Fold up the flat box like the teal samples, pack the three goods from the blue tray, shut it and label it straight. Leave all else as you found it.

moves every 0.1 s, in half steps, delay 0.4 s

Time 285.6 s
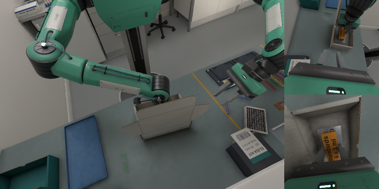C554 R500660329499600500477499597043e414570343 L551621323438577485476500597032e616577420

hold
hold
hold
hold
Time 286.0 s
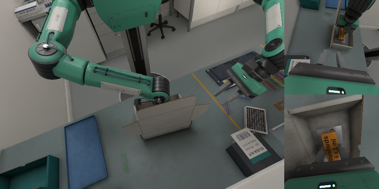C554 R501661329499600500477499597043e415571343 L551621323438577485476500597032e616577420

hold
hold
hold
R495498502
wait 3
R497474501e503484499 L481514493500502500503
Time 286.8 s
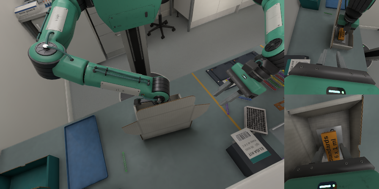C554 R501661329499600500477499597055e414571343 L551621323438577485476500597032e616577420

R497452501499496497500e494472498 L463530485
R493448502500484496500e484474498 L456538487500502500500
R489464506501470492500e475486499 L462536492500500500496
R486468507500462489500 L470532494
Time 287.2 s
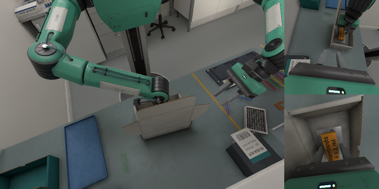C554 R500661330499600500477499597055e414570343 L551621323438577485476500597032e615578419

R486470507500460489500 L475524497498500499496
R485474505499462491500 L483516500
R486476503499462491496 L489508500500500500496
R482478502499460491500
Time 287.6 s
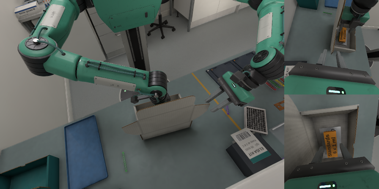C554 R499652330504600501463501593055e408565342 L543629320437576486477500597031e612581415

R478478500497460490496 L495500502500500500496
R475476499497462490500
R471476497497462490496e460496503 L497498503500500500496
R469478496496462490500e461494506
